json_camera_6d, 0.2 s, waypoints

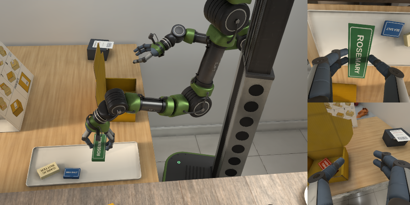R -86 -232 1718, -90 30 31, 5 -64 77, 69, tips 0 -44 145, 12 43 147, -12 43 147. L -215 168 1344, -5 77 64, -100 -1 -7, 45, tips 0 31 145, 12 -32 147, -12 -32 147. Base. Camera 1096, 5 -77 -64
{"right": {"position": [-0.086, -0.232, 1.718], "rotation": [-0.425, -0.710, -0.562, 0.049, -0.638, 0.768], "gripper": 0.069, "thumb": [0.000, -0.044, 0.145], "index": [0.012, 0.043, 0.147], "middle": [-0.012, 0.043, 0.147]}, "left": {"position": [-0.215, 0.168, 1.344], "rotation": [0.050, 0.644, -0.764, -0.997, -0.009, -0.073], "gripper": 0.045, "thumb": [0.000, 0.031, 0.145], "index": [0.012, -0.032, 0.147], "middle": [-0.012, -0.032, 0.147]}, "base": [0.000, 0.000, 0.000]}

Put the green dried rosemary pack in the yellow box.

{"right": {"position": [-0.086, -0.231, 1.718], "rotation": [-0.424, -0.710, -0.562, 0.049, -0.638, 0.769], "gripper": 0.070, "thumb": [0.000, -0.044, 0.145], "index": [0.012, 0.043, 0.147], "middle": [-0.012, 0.043, 0.147]}, "left": {"position": [-0.192, 0.132, 1.361], "rotation": [-0.089, 0.637, -0.766, -0.995, -0.098, 0.035], "gripper": 0.030, "thumb": [0.000, 0.022, 0.144], "index": [0.012, -0.026, 0.146], "middle": [-0.012, -0.024, 0.146]}, "base": [0.000, 0.000, 0.000]}
